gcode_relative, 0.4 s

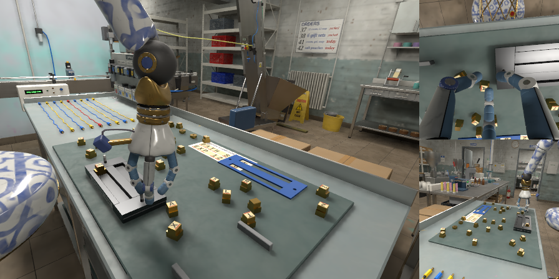R 375 -97 77, -8 1 -100, 54 84 -4, 30, tips 0 -23 147, 20 12 147, -20 11 147. Base. Camera 207 -472 346, 61 71 -35, 77 -64 4

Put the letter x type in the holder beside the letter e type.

G91 G1 X10.2 Y-59.6 Z-11.9 A0.1 B1.2 C21.7 S29.8
